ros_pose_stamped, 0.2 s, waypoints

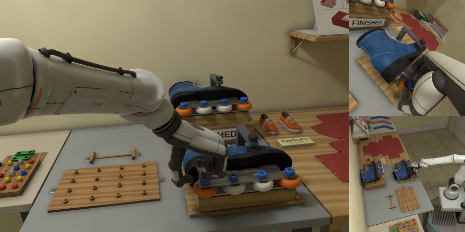R 490 -160 89, 1 0 -100, 57 -82 1, 13, tips 24 43 155, 25 92 157, 8 62 106, -14 57 94, -30 56 85. Base. Camera -110 -239 516, 90 20 -38, 19 -98 -5
pose: {position: {x: 0.4897, y: -0.1601, z: 0.0891}, orientation: {x: 0.954, y: 0.301, z: 0.004, w: 0.003}}
gripper: {position: 0.0131}
thumb: {thumb_x: 0.0245, thumb_y: 0.0427, thumb_z: 0.1546}
index: {index_x: 0.0248, index_y: 0.0921, index_z: 0.1568}
middle: {middle_x: 0.0085, middle_y: 0.0620, middle_z: 0.1057}
ring: {ring_x: -0.0143, ring_y: 0.0571, ring_z: 0.0939}
little: {little_x: -0.0305, little_y: 0.0559, little_z: 0.0847}
base: {forward: 0.0000, left: 0.0000, turn_left: 0.000}

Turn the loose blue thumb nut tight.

pose: {position: {x: 0.4823, y: -0.1644, z: 0.0885}, orientation: {x: 0.954, y: 0.300, z: 0.004, w: 0.001}}
gripper: {position: 0.0130}
thumb: {thumb_x: 0.0243, thumb_y: 0.0425, thumb_z: 0.1546}
index: {index_x: 0.0248, index_y: 0.0906, index_z: 0.1564}
middle: {middle_x: 0.0084, middle_y: 0.0621, middle_z: 0.1057}
little: {little_x: -0.0301, little_y: 0.0560, little_z: 0.0849}
base: {forward: -0.0003, left: 0.0001, turn_left: 0.000}
